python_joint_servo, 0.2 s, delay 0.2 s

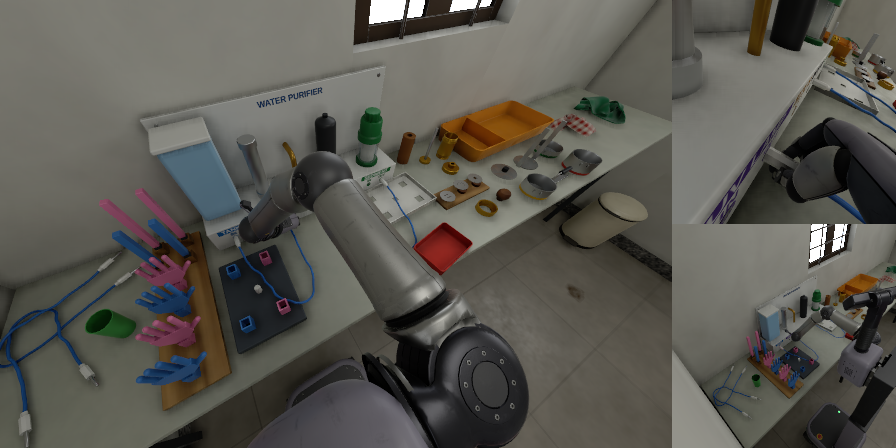R joints 108 -1 26 80 87 63 1, 594 -113 25, 48 0 -88, -1 -100 0, 0, tips 8 38 100, 15 40 102, 5 39 51, -9 37 47. Torso joints 809. Base. Head -29 53. Camera 120 -37 623, 52 -29 -80, -48 -87 0
arm.servo_j([1.885, -0.021, 0.453, 1.394, 1.510, 1.099, 0.009])
arm.gripper.move(0.000)
arm.move_thumb(0.008, 0.038, 0.100)
arm.move_index(0.015, 0.040, 0.102)
arm.move_middle(0.005, 0.039, 0.051)
arm.move_ring(-0.009, 0.037, 0.047)
torso.move(0.809)
base.move(0.000, 0.000, 0.000)
head.move(-0.505, 0.924)

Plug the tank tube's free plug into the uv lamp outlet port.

arm.servo_j([1.884, -0.022, 0.448, 1.397, 1.499, 1.095, 0.022])
arm.move_thumb(0.013, 0.025, 0.104)
arm.move_index(0.013, 0.053, 0.104)
arm.move_middle(0.005, 0.036, 0.061)
arm.move_ring(-0.008, 0.035, 0.053)
head.move(-0.508, 0.924)
